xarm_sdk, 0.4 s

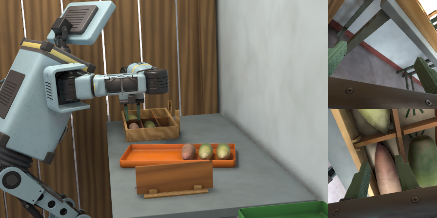R 402 -116 70, 2 3 -100, 90 -43 1, 40. L 199 264 -6, 77 -58 -27, -36 -75 56, 110. Base. Camera -596 -2115 585, 49 84 -21, 86 -51 -5
right.set_servo_cartesian([402.4, -115.6, 70.1, 179.6, -2.1, 64.8])
right.set_gripper_position(311)
left.set_servo_cartesian([199.3, 264.2, -6.1, 115.9, -51.6, 32.1])
left.set_gripper_position(850)
base.move(0.0, 0.0, 0.0)

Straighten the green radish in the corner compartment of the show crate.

right.set_servo_cartesian([434.4, -65.3, 84.9, 179.8, 1.3, 66.2])
right.set_gripper_position(512)
left.set_servo_cartesian([199.4, 264.3, -6.3, 115.9, -51.6, 32.1])
base.move(-0.1, -0.2, 0.0)
